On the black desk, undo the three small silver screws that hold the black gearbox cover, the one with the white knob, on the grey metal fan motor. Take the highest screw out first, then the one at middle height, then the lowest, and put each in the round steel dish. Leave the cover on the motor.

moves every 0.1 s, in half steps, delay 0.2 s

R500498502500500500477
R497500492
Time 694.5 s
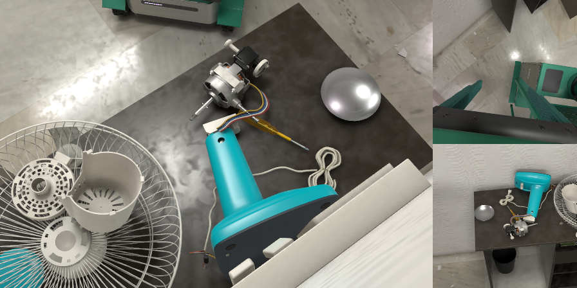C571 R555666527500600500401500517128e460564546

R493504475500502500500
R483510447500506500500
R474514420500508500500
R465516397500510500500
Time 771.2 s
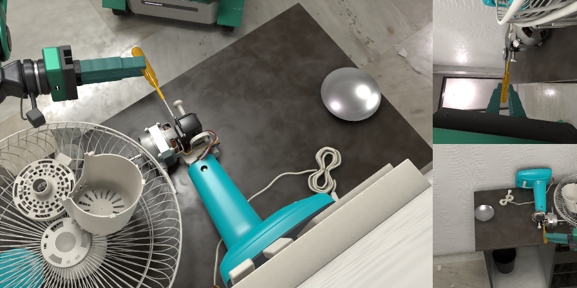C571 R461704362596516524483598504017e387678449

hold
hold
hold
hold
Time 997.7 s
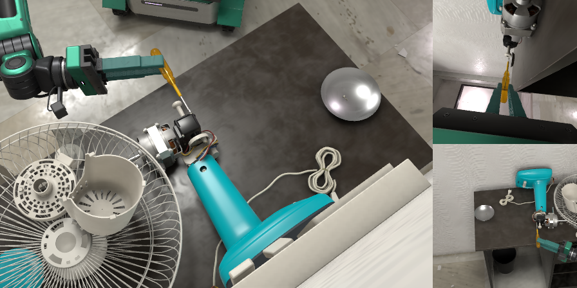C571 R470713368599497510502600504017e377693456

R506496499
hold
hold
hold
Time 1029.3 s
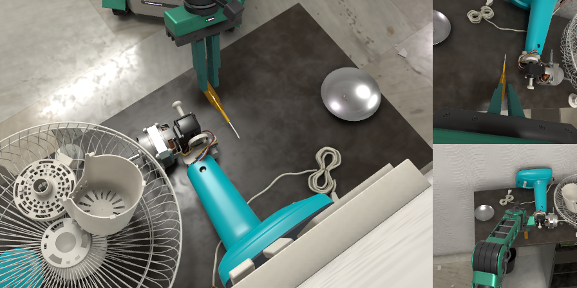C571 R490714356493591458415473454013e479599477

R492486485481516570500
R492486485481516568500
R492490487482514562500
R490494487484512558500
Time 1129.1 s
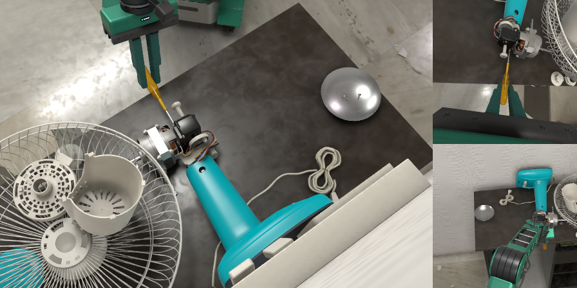C571 R461719361495591459415474453017e454592475

R503494496461496567500
R504494497463496568500
R504494497463496568500
R504494499465498564500
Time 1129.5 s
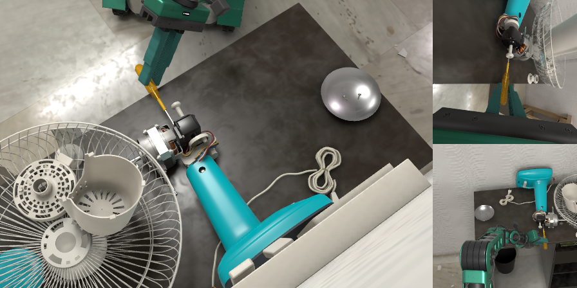C571 R461719360453559435445422470017e490606477

R504494497473496551500
R504494497483496534500
hold
hold
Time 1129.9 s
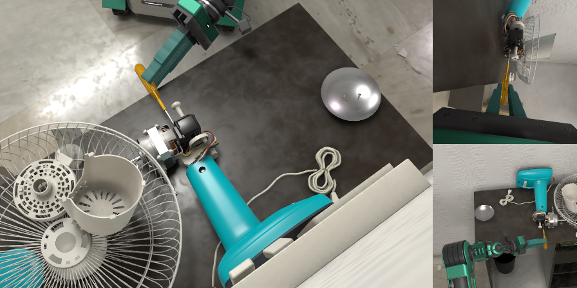C571 R461718360437523426478403488017e509627475

hold
hold
R502498502
R497498508500496498500
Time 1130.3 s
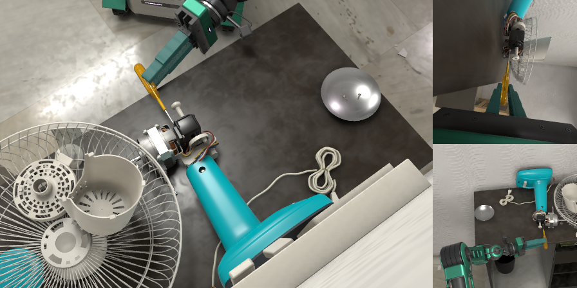C571 R461718360436517425484402491017e512632475

R495498509508498485500
R497498510519500466500
R497498506531500448500e399384501
R501500504539500435500e367372503
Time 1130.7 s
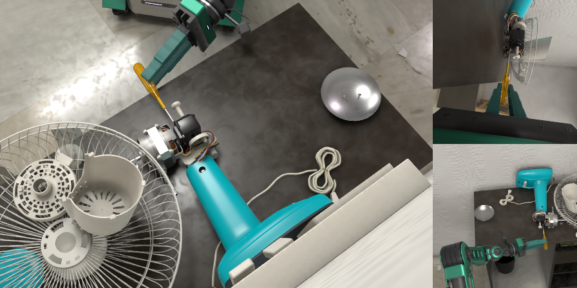C571 R460718361438521425480403489017e510628475

R501498504544500425500e341384497
R503496504544498423500
R506494503542498425500
R502494502542498427500
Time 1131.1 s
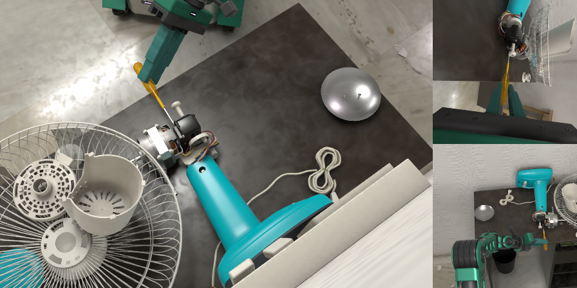C571 R460719362460568439437431465017e477596479

R504496503540498429500
R501498504537498432500
R499498504537498434500
R497498504539500435500
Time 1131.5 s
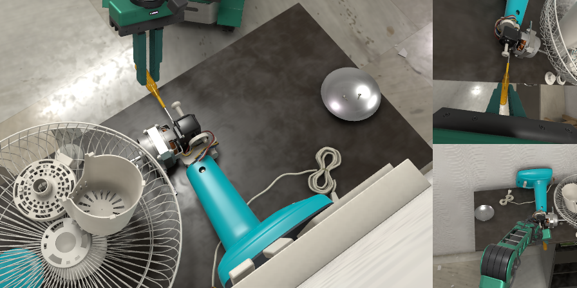C571 R461718362497591460416476452017e454591476

R497498504539500433500
R498500502537500432500
R496500501533500436500
R497498504530500443500
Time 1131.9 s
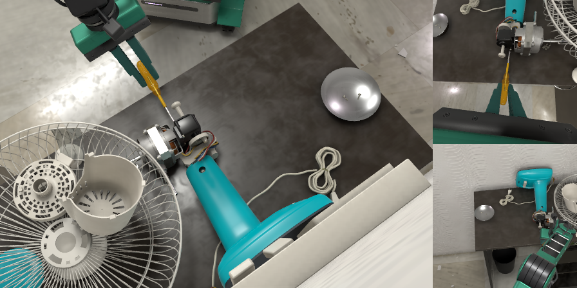C571 R462718362545589488419535454017e415610461

R497498504529500447500
R497500504529500447500
R497502504529500447500e428722468
R497502504529502447500e455718476
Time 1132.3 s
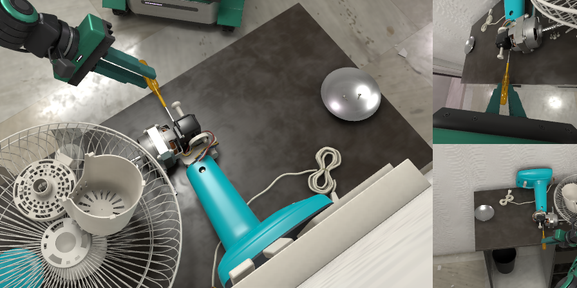C571 R462718362572569504437568464017e395633454

R499498506529502449500e488700480
R501500508529500451500e518684482
R503500508524500459500
R503500504513500476500
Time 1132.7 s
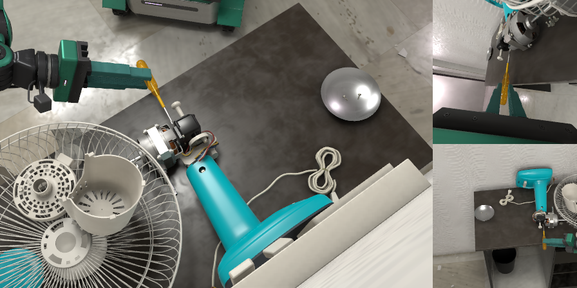C571 R461717362593532516470594483017e382676451

hold
hold
hold
hold
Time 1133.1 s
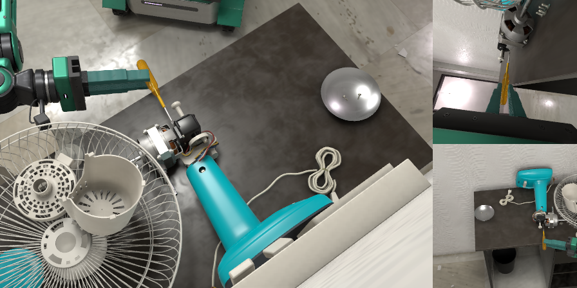C571 R461718362597516518485599492017e383686451

hold
hold
R504496503
R504496503500498500500
